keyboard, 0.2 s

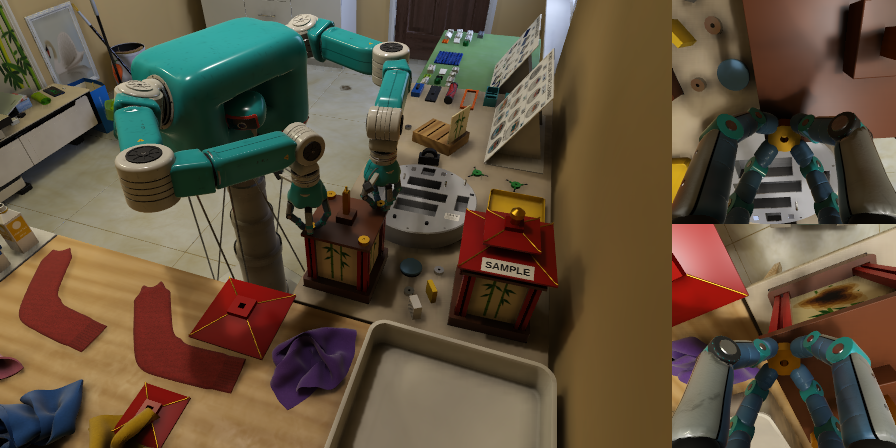R -76 674 759, 0 100 0, 100 0 7, 18, tips 0 -16 122, 16 0 122, 0 16 122, -16 0 123. L 92 674 834, 0 100 0, -94 0 -34, 19, tips 0 16 122, 16 0 122, 0 -16 122, -16 0 122. Base. Camera 872, -2 66 75, 100 2 0

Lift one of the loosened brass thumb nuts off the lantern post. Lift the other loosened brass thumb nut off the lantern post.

R> s1 q25 x15 thumb 0 1 -1 index -2 0 -1 middle 0 -1 -1 ring 1 0 -1 L> r1 q25 x15 thumb 0 -3 -3 index -4 0 -3 middle 0 3 -2 ring 4 0 -3
